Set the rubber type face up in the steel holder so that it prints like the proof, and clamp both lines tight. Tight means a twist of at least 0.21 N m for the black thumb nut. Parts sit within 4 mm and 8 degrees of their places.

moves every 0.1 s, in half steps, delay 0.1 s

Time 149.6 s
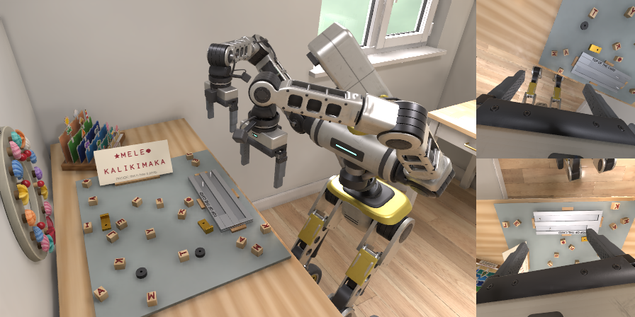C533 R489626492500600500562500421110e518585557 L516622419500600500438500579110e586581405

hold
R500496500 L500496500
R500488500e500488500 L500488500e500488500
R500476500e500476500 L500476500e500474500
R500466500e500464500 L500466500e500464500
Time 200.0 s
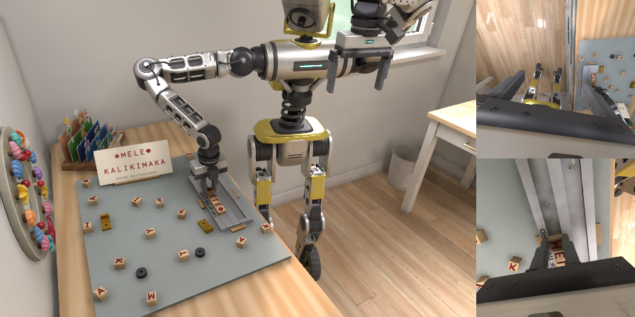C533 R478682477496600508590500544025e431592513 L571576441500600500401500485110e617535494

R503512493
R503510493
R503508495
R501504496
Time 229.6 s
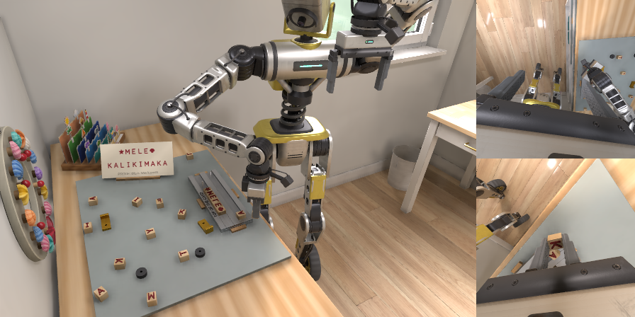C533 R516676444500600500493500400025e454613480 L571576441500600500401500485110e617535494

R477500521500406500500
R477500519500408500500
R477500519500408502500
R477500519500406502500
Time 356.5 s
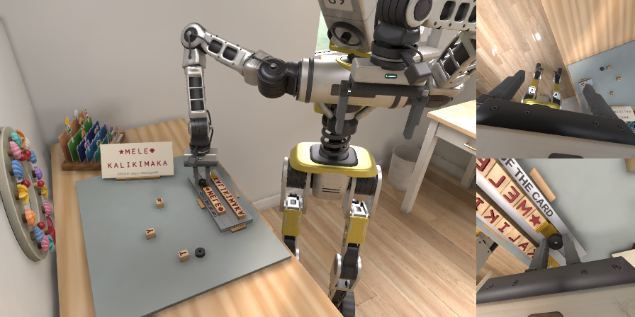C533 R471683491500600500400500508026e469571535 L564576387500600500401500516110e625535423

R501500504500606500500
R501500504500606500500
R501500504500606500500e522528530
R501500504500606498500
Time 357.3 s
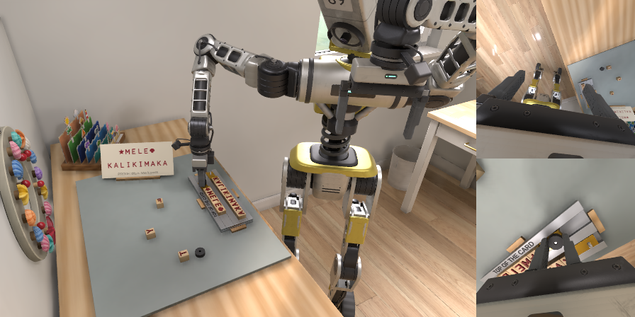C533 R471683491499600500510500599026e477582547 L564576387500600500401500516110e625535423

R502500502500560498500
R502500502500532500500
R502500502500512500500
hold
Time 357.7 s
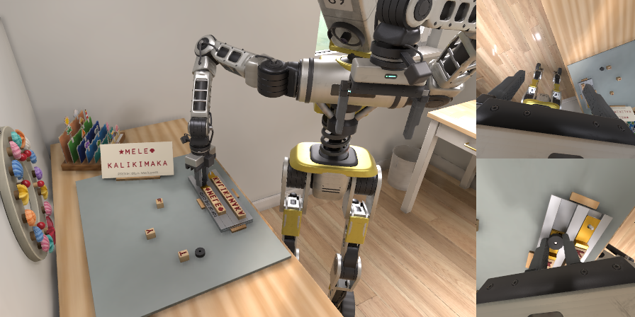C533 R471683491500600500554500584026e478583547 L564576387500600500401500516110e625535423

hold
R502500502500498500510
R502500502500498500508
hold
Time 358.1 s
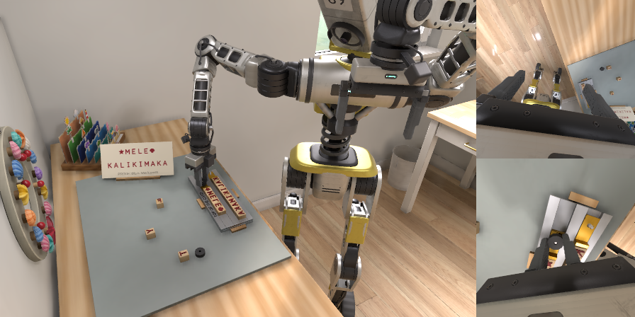C533 R471683491499600500555500583030e478583547 L564576387500600500401500516110e625535423

hold
R498500498500490500500
R500502498500476500500
R500502500500452500500
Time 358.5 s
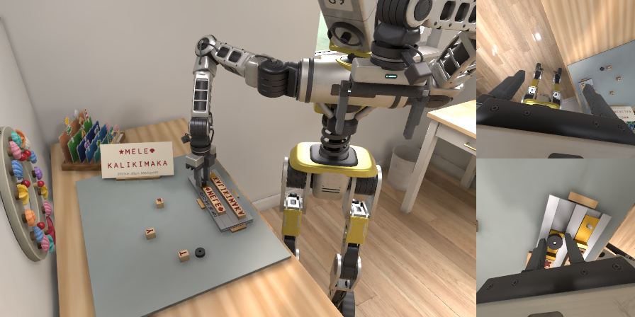C533 R471683491500600500553500585034e478583547 L564576387500600500401500516110e625535423

R500500500500426500500e484478481
R498500500500410500500
R500500500500404500500
R500500500500404500500
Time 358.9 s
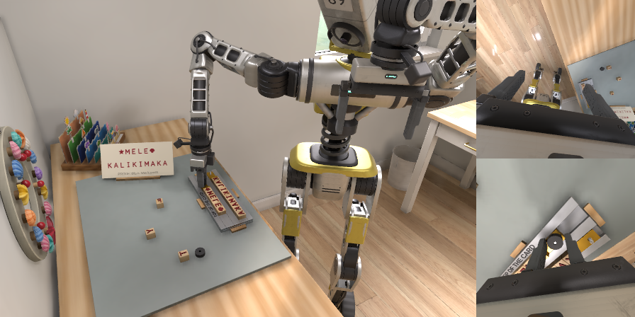C533 R471684491500600500506500600034e474578543 L564576387500600500401500516110e625535423

R500500498500404500500e483478475
R500500500500404500500
R500500500500404500500
R500500500500404500500
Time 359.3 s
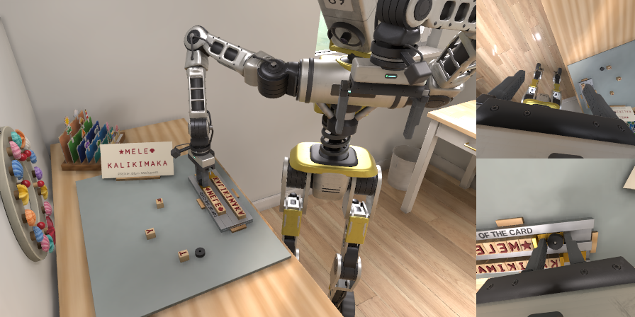C533 R471684491500600500438500579034e470573537 L564576387500600500401500516110e625535423

R498500500500404500500
R498500500500416500500e490486480
R500500500500434500500
R500500500498458500500
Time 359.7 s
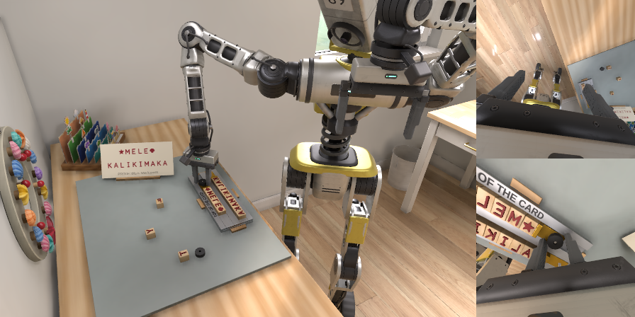C533 R471684491500600500402500522034e467568531 L564576387500600500401500516110e625535423

R500500500498482500500
hold
hold
R500500500502500500466
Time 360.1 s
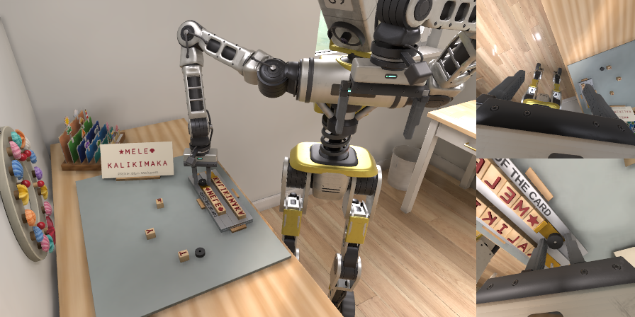C533 R471684491500600499400500503034e467567530 L564576387500600500401500516110e625535423

hold
hold
hold
R500500500500510500500
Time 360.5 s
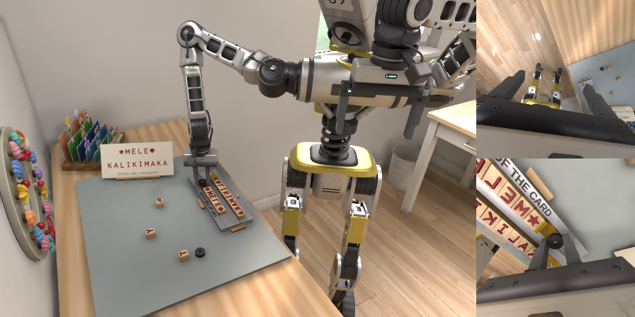C533 R471684491500600500400500502027e466567529 L564576387500600500401500516110e625535423

R500500500500526500500
R500500500500550500500
R500500500500580500500
R500500500500600500500e517522533
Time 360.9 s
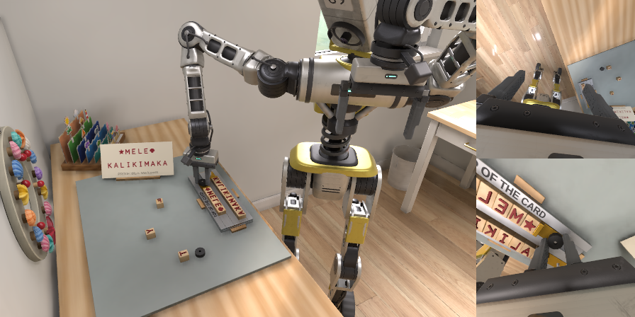C533 R471684491500600500405500530027e467568531 L564576387500600500401500516110e625535423

R500500500500606500500
R498500500500594500500
R498500500500574500500
R498500500500548500500
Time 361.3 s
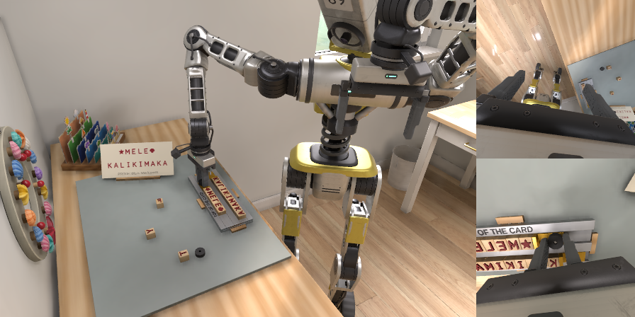C533 R471684491500600500448500585027e470573537 L564576387500600500401500516110e625535423

hold
hold
hold
R498500500500526502500e509512515
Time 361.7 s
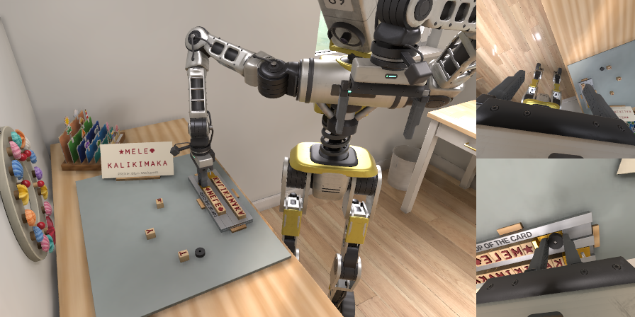C533 R471684491500600500461500592027e471574539 L564576387500600500401500516110e625535423

R498500500500548502500
R498500502500548500500
R498500502500538500500
R500500502500522500500
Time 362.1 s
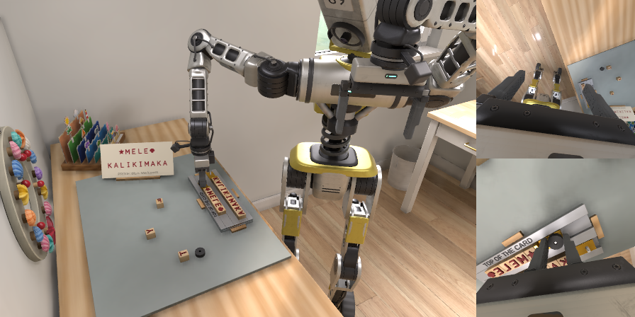C533 R471684491500600500488500599028e473577541 L564576387500600500401500516110e625535423

hold
hold
R500500502500526500500
R500500502500548500500
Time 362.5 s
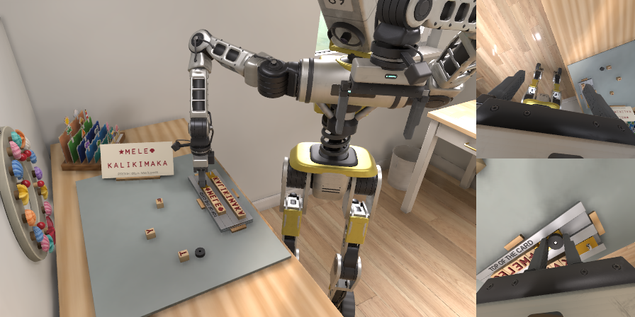C533 R471684491500600500496500600028e474577542 L564576387500600500401500516110e625535423

R498500502500546500500
R498500502500534500500
R500500502502520500500
hold
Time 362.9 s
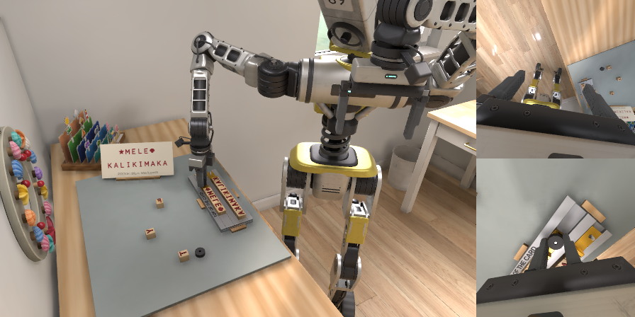C533 R471684491500600499526501597027e475580544 L564576387500600500401500516110e625535423

hold
R500500502500532500500e511512512
R500500502500562500500
R500500502500562500500
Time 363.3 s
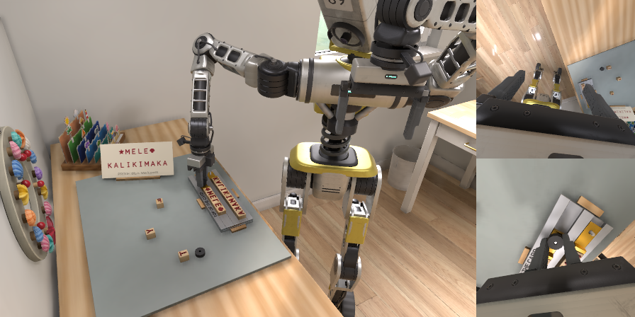C533 R471684491500600500542500591027e476581545 L564576387500600500401500516110e625535423

R500500502500550500500e500498500
R500500502500530500500
hold
hold
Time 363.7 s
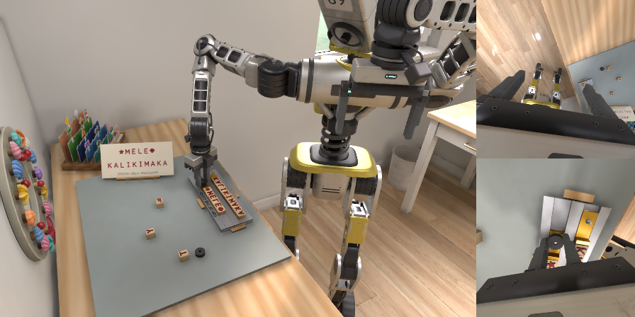C533 R471684491499600500566501575027e477582546 L564576387500600500401500516110e625535423

R500500502500520498500
R500500502500536498500
R500500502502528500500
R502500502502512500500
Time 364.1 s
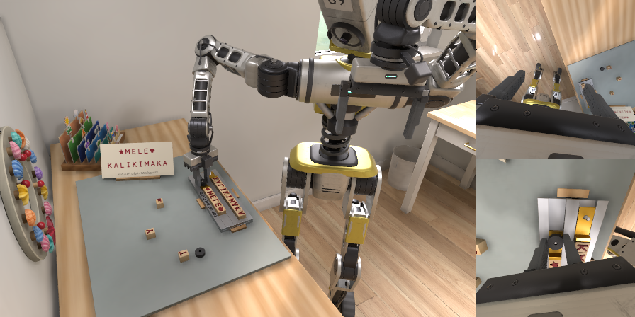C533 R471684491500600499577500564028e478583547 L564576387500600500401500516110e625535423

R502500500
hold
R502500500500504500500
R502500500500522500500
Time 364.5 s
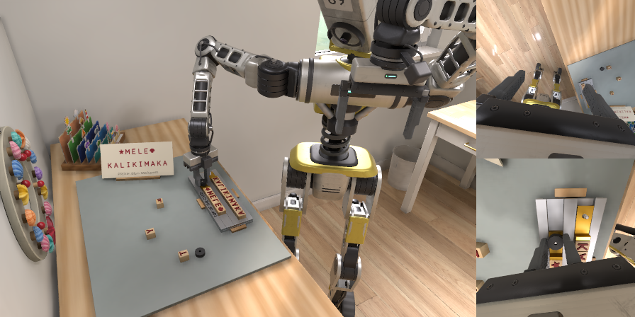C533 R471684491500600500578500562028e478584547 L564576387500600500401500516110e625535423

R502500500500540500500
R500500502500542500500
R500500502500532500500
R500500502500518500500
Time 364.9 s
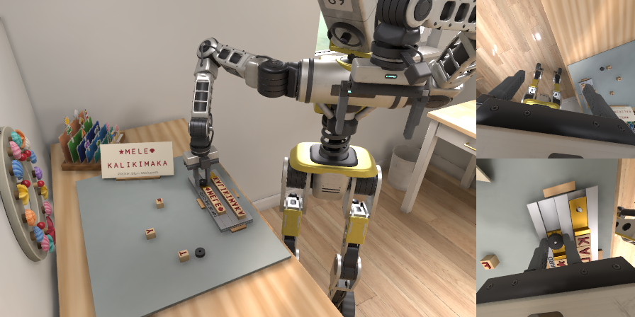C533 R471684491500600500591500541028e479586549 L564576387500600500401500516110e625535423

hold
hold
R500500502500498500510
R500500502500498500507
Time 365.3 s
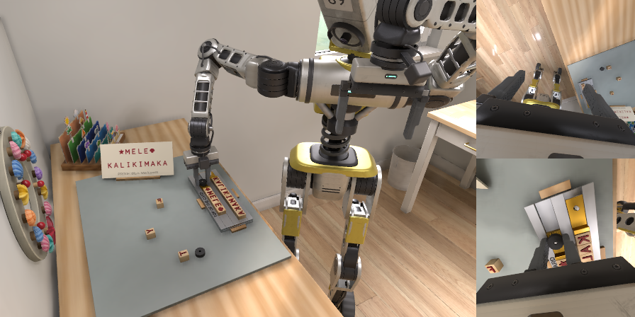C533 R471684491500600500593500536031e480586549 L564576387500600500401500516110e625535423

R500500500500494500500
R500500498500468500500
R500500498500436500500e485480487
R500500498500416500500
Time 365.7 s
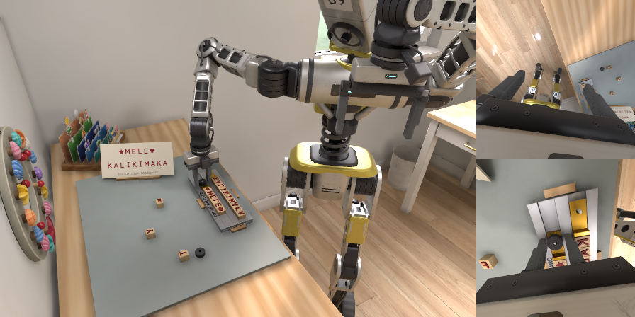C533 R471684491500600500586500551034e479585549 L564576387500600500401500516110e625535423

R500500500500408500500
R500500500500406500500
R498500500500408500500e481474477
R498500500500408500500
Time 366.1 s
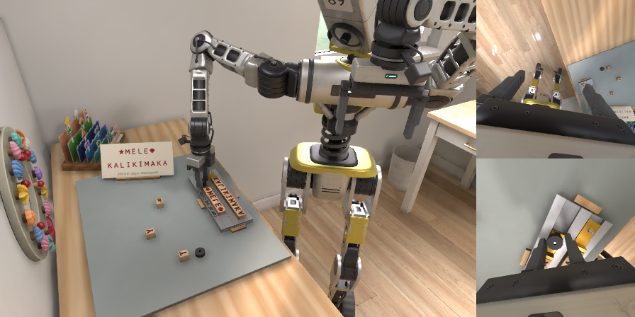C533 R471684491500600500534500594034e474579543 L564576387500600500401500516110e625535423

R500500500500408500500
R500500500500418500500
R500500498500434500500
R500500500500460500500
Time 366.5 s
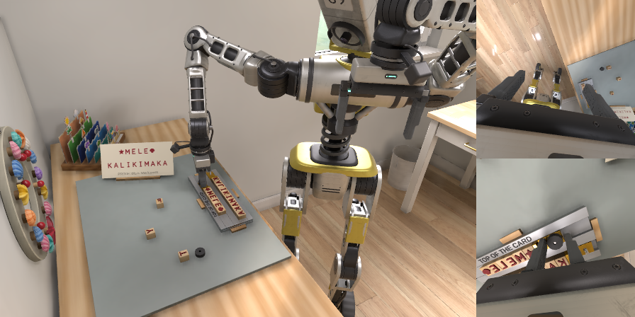C533 R471684491500600500472500596034e471573538 L564576387500600500401500516110e625535423

hold
hold
R500500500500502500466
hold
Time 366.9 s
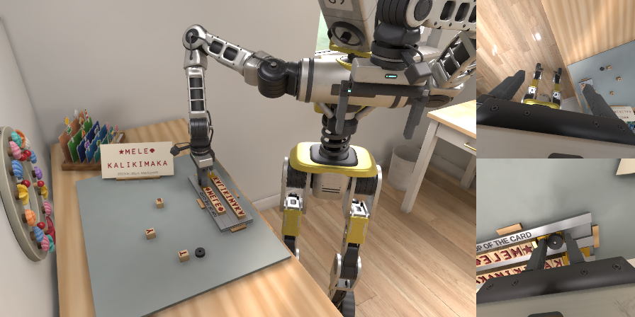C533 R471684491500600500461500592034e470572536 L564576387500600500401500516110e625535423

hold
hold
R498500502500506500500e506506509
R498500502500532500500
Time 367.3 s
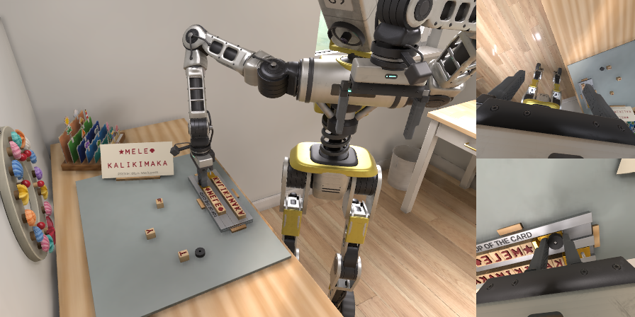C533 R471684491500600500461500592027e470572536 L564576387500600500401500516110e625535423

R498500502500558500500
R498500502500560502500
R498500502500548502500
R500500502500530500500
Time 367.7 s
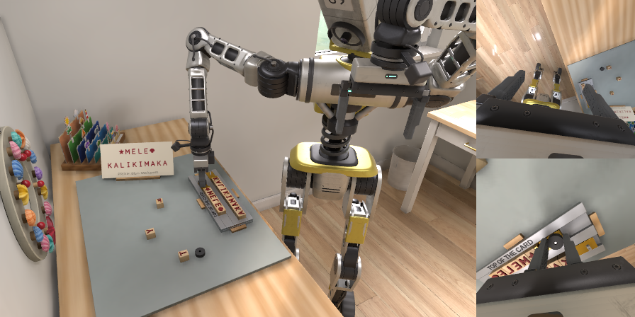C533 R471684491500600500495500600028e472575540 L564576387500600500401500516110e625535423

hold
hold
R498500502502520500500
R498500502502536500500
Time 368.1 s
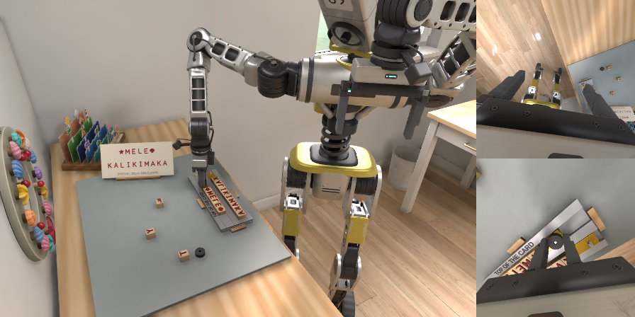C533 R471684491500600500505500600028e472576541 L564576387500600500401500516110e625535423

R500500502500536500500
R500500502500526500500
R500500502500514500500
hold
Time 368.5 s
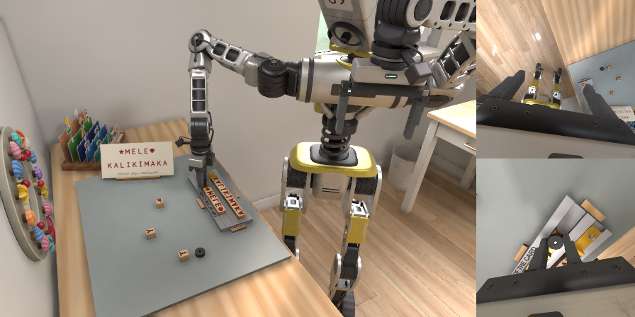C533 R471684491500600500527500596028e473577542 L564576387500600500401500516110e625535423

hold
R500500502500528500500
R500500502500552500500e513518516
R500500502500550500500
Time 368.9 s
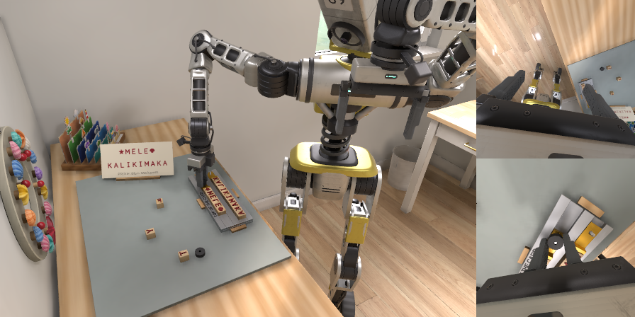C533 R471684491500600500540501592028e474578543 L564576387500600500401500516110e625535423

R500500502500538498500
R500500502500522498500
hold
hold
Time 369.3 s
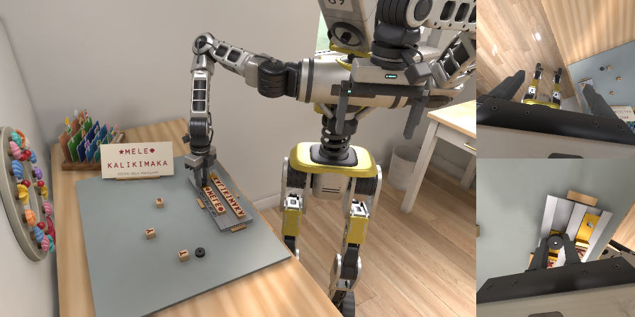C533 R471684491500600499560501580027e476581545 L564576387500600500401500516110e625535423

R500500502502518500500
R500500502502530500500
R500500502500524500500
hold
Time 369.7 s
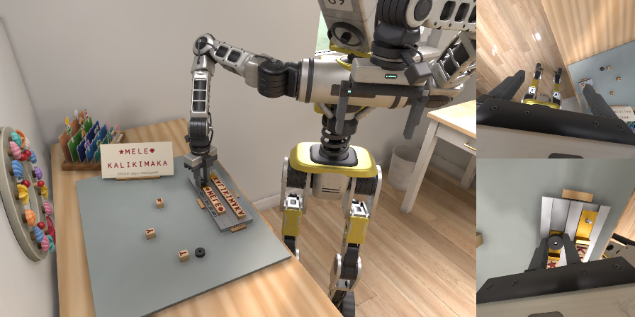C533 R471684491500600500569500572028e476582546 L564576387500600500401500516110e625535423

R502500500
hold
R502500500500504500500e505506507
R502500500500524500500
